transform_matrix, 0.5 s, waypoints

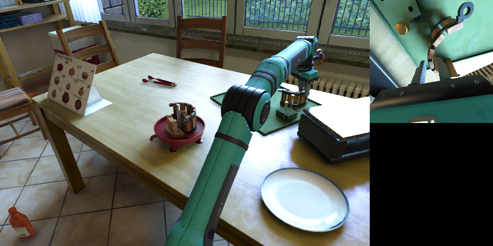R 1023 305 872, 20 -4 -98, 22 98 0, 28. Camera -28 -317 1431, 44 72 -54, 83 -56 -6
matrix: -0.956 0.217 0.199 1.023 0.213 0.976 -0.045 0.305 -0.204 0.000 -0.979 0.872; gripper: 0.028

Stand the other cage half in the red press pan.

matrix: -0.955 0.217 0.200 1.022 0.213 0.976 -0.044 0.305 -0.205 0.000 -0.979 0.862; gripper: 0.000
